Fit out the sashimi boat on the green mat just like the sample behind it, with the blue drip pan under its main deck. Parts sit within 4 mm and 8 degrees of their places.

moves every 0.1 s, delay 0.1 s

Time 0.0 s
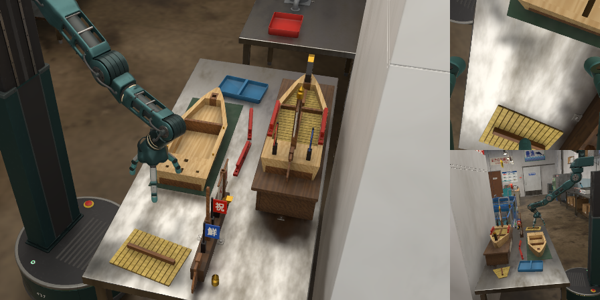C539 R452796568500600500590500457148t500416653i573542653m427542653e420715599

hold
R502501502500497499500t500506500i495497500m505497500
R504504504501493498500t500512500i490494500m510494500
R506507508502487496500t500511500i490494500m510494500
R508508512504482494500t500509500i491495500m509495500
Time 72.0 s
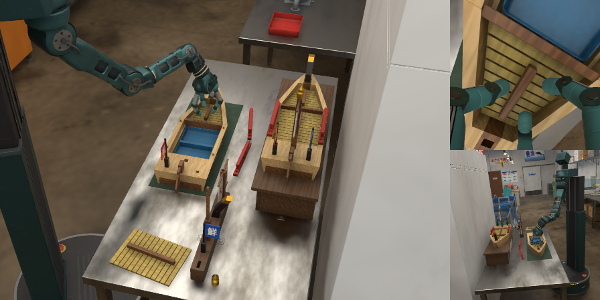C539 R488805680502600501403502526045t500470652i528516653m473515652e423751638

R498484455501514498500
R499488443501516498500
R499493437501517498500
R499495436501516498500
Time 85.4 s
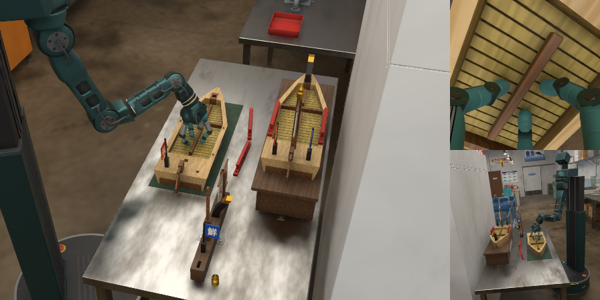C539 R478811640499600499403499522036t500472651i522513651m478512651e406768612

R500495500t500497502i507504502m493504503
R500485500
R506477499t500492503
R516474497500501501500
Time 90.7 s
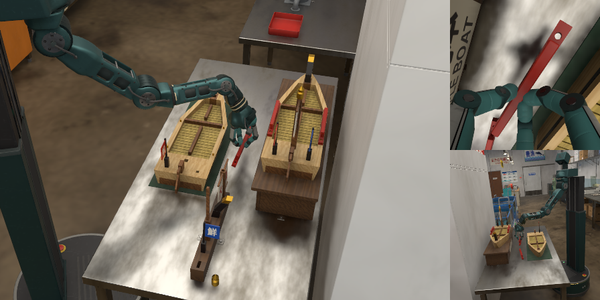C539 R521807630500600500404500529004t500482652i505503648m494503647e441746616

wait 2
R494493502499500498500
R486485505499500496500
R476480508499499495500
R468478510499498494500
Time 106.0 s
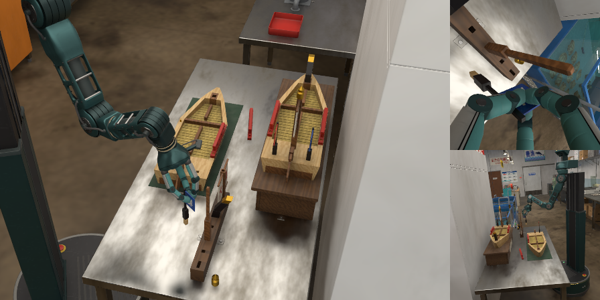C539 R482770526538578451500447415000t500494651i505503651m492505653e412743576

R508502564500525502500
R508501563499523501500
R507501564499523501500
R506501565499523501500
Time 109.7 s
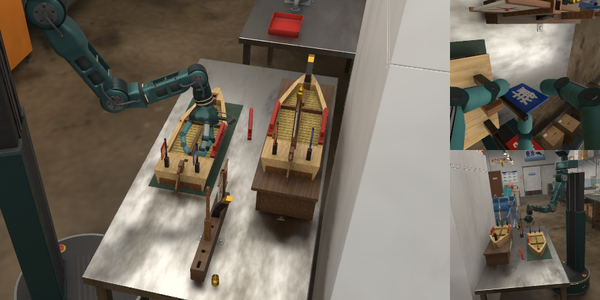C539 R484784590482575437437442449051t500466652i529517652m470517652e419742605

hold
R500498500
R500490500
R500481500
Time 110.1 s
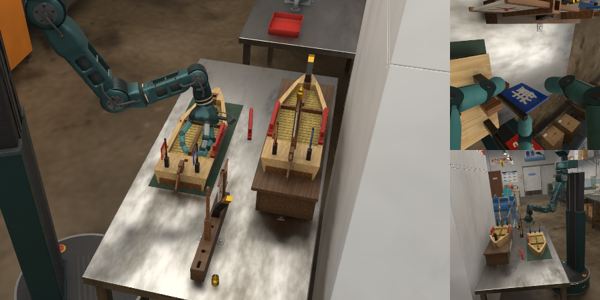C539 R484783590482575437437442449055t500464652i531518652m469518652e420742605

R501477499500499501500
R502477496500496501500
R503483488501490501500
R504491479503484502500
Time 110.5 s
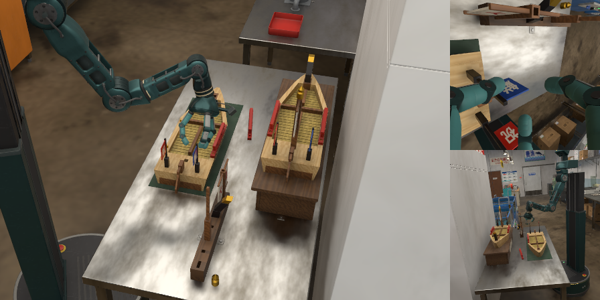C539 R485774588486575436441442444055t500464652i531518652m469518652e421742604

R503498470503478504500
R502501463503475504500
R500504459504474503500
R500507458504473503500
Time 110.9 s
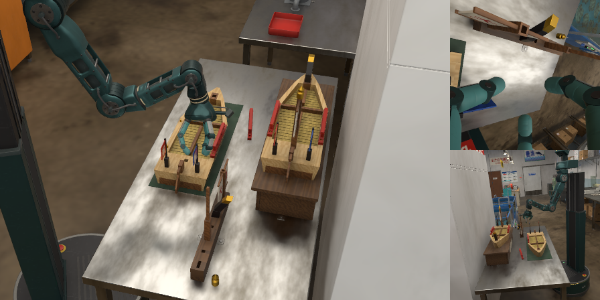C539 R487774573504579438467443425055t500464652i531518652m469518652e417744597

R500509457503473502500
R499510457503473501500
R497512458502473501500
R497514460502472501500
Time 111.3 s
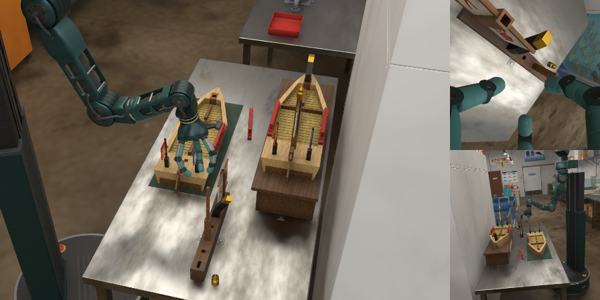C539 R487778557523581447496446416055t500464652i531518652m469518652e414745590

R496516460502472500500
R496516460502473498500
R497517462502473498500
R498517465502473497500
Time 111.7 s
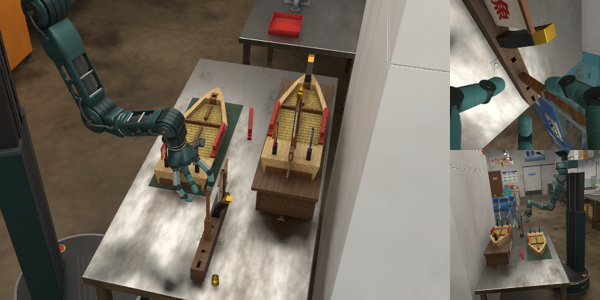C539 R486786539544583465533449421055t500464652i531518652m469518652e412743579

R500516470502476497500
R502514476502479497500
R504510484501484498500
R504507490501489498500
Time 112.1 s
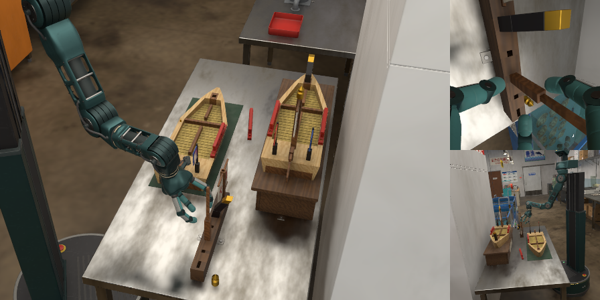C539 R487792528556581484554450433055t500464652i531518652m469518652e415739569

R503504496500494499500
hold
hold
hold
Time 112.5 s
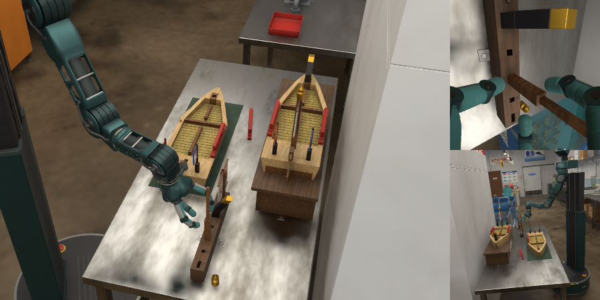C539 R488793527557581487557449436055t500464652i531518652m469518652e416738568

R504505499
R509510498
R511512497
R510513498
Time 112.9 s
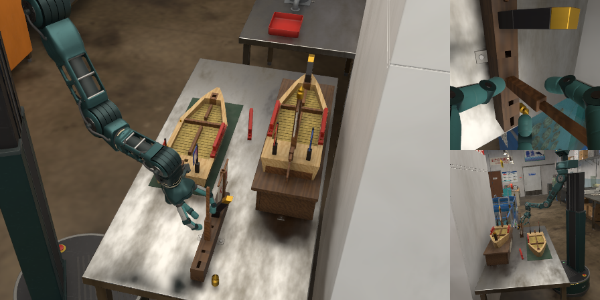C539 R491796527557581487557449436055t500464652i531518652m469518652e418736566

R510513498
R508512498
R505507499
hold
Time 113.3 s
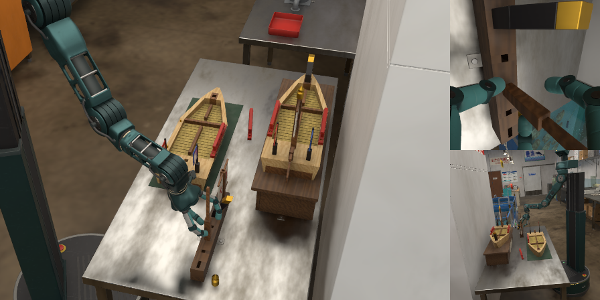C539 R494801526557581487557449436055t500464652i531518652m469518652e421734565

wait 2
Rt500502500i498499500m502499500
Rt500504500i496498500m504498500
Rt500504500
Rt500504500i496498500m504498500
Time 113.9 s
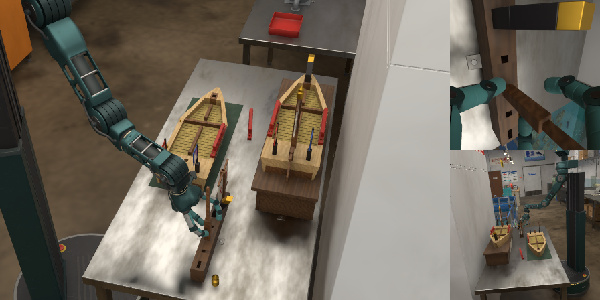C539 R494801526557581487557449436050t500467652i529517652m471517652e422734564

Rt500504500i496498500m504498500
Rt500504500i496498500m504498500
Rt500504500i496498500m504498500
Rt500504500i496498500m504498500
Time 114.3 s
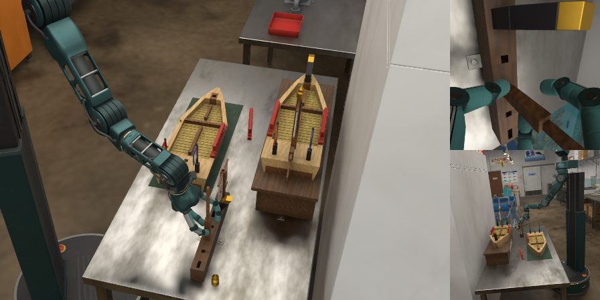C539 R494801526557581487557449436040t500472652i524514652m475514652e422734564

Rt500504500i496498500m504498500
Rt500504500i496498500m504498500
Rt500504500i496498500m504498500
Rt500504500i496498500m499500500
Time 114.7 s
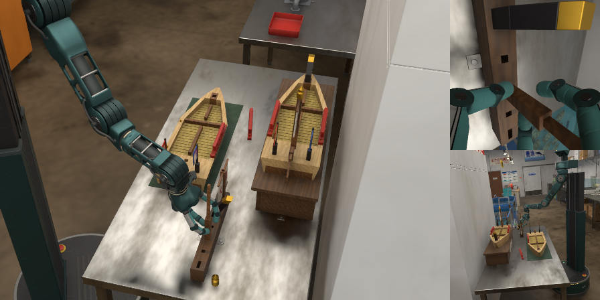C539 R494801526557581487557449436031t500477652i520512652m479512652e422734564

Rt500504500i496498500
Rt500504500i496498500
Rt500504500i496498500
Rt500504500i496498500
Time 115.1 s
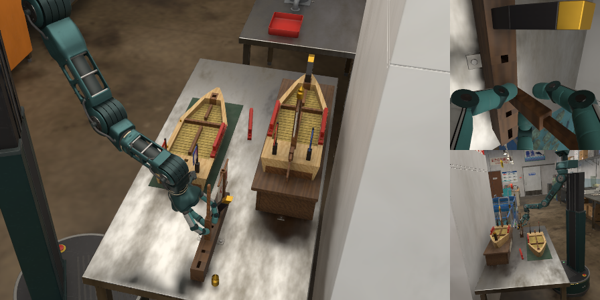C539 R494801526557581487557449436026t500481652i516509652m478513652e422734564

Rt500504500i496498500
Rt500504500i496498500
Rt500504500i495497500
Rt500504500i495497500
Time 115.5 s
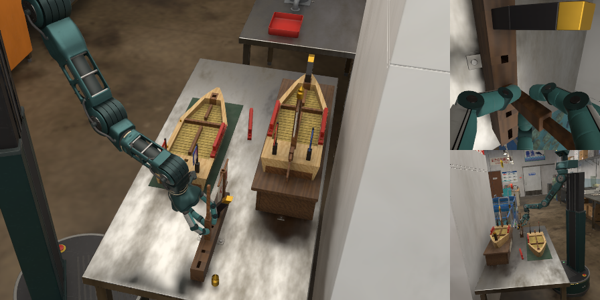C539 R494801526557581487557449436020t500486652i512507653m477513653e422734564

Rt500504500i499500500
Rt500504500
Rt500510495i485492491m515491494
Rt500520487i472484478m529483483
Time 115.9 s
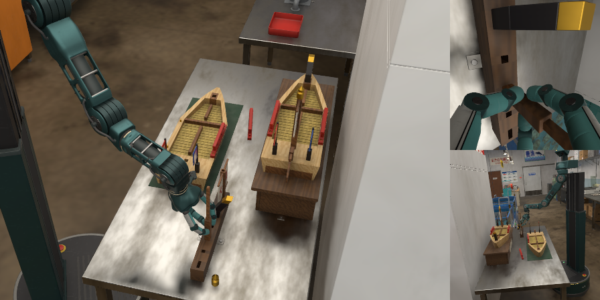C539 R494801526557581487557449436016t500490653i510506653m476514653e422734564

R500499500t500527479i465480467m539478471
R500493500t500524481i468482470
R500486500t500524482i467481469m538478472
R500482500m537478473
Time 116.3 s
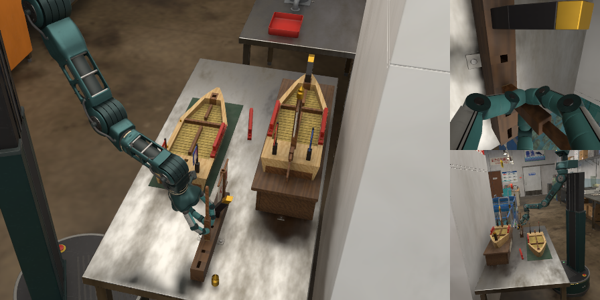C539 R494799526557581487557449436008t500494649i505503650m478513652e421734565

R500481501
R500482501
R500484500
R500490500
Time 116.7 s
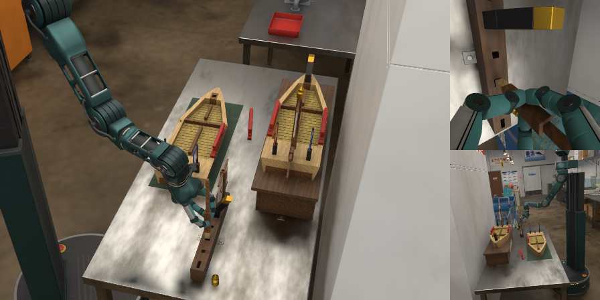C539 R495792526557581487557449436008t500494649i505503650m478513652e421734565

hold
hold
hold
R499497504500504500500
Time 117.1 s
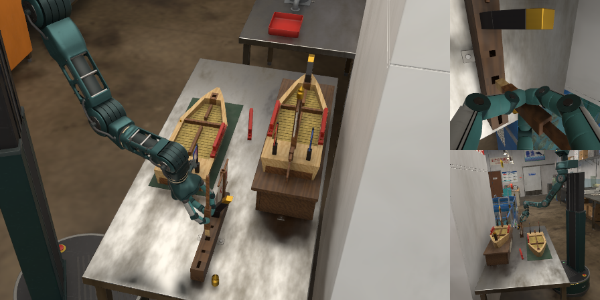C539 R495790526557581487557449436008t500494649i505503650m478513652e421734565

R498493509500509500500
R496489518499515500500
R494487527499519500500
R491485537499523500500
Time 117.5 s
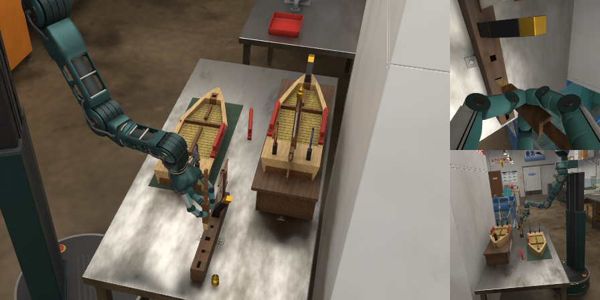C539 R493786533553581475543449426008t500494649i505503650m478513652e417740573

R488483546500525500500
R485483551500526500500
R484483554500527500500
R483484555500527501500
